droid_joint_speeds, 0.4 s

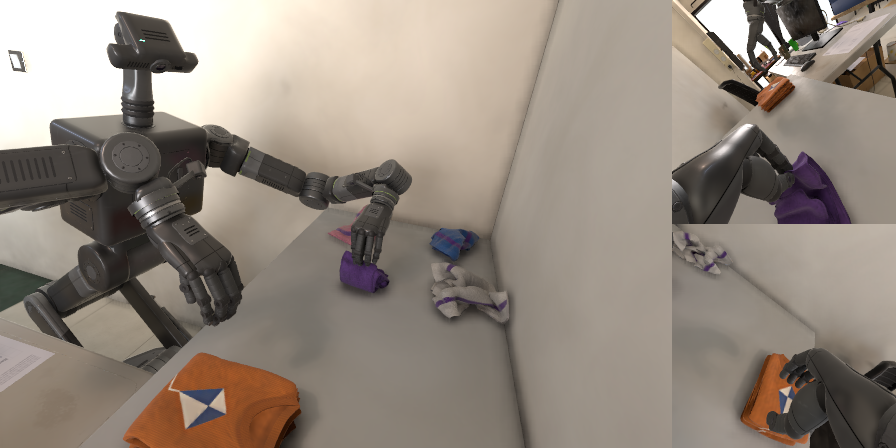R joints 125 63 -100 123 -104 74 -121, 478 -230 963, 0 0 -100, 100 8 0, 50, tips 15 14 124, 21 79 125, 4 79 125, -12 79 122, -28 81 110. L joints 71 32 -37 75 96 -93 -56, 559 160 887, -1 -16 -99, 1 99 -16, 0, tips 14 -36 124, 18 -49 125, 5 -48 126, -13 -47 121, -28 -49 110. Torso joints 189. Base. Camera 827 -562 1304, -38 83 -40, 89 45 9

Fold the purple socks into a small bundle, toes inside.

[0.00, 0.00, 0.00, 0.00, 0.00, 0.00, 0.00, 0.48, 0.000, 0.000, 0.000, 0.000, 0.000, 0.000, 0.000, 0.000, 0.000, 0.000, 0.000, 0.000, 0.000, 0.000, 0.000, -0.01, 0.03, 0.08, -0.14, 0.11, -0.06, -0.18, 1.00, 0.000, 0.000, 0.000, 0.000, 0.000, 0.000, 0.000, 0.000, 0.000, 0.000, 0.000, 0.000, 0.000, 0.000, 0.000, 0.000, 0.000, 0.000, 0.000]
